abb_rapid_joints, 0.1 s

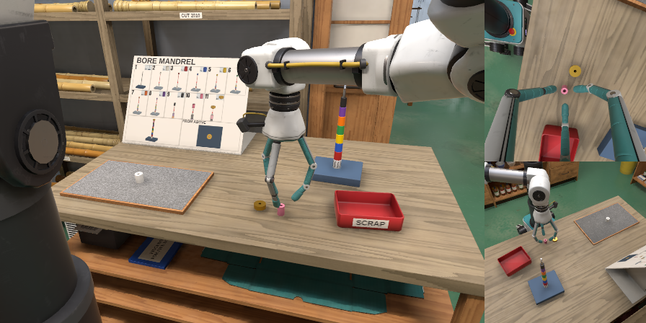R joints 25 46 -58 107 45 -83 73, 449 -243 805, 0 0 -100, 93 -37 1, 40, tips 0 -27 199, 23 13 199, -23 13 199. Torso joints 528. Camera -212 -249 1210, 89 12 -43, 13 -99 -2
MoveAbsJ [25.5,45.6,-58.4,107.2,44.6,-83.1,73.4], vmax, fine, tool0;
g_MoveTo 40.4;
Set_thumb [0.0,-27.3,198.9];
Set_index [22.5,13.2,199.1];
Set_middle [-23.0,13.0,199.2];
Set_torso [527.7];

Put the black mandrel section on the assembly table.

MoveAbsJ [30.9,48.4,-54.5,109.3,51.9,-88.8,69.5], vmax, fine, tool0;
g_MoveTo 47.5;
Set_thumb [0.0,-30.0,199.1];
Set_index [25.8,15.3,199.4];
Set_middle [-26.3,14.9,199.5];
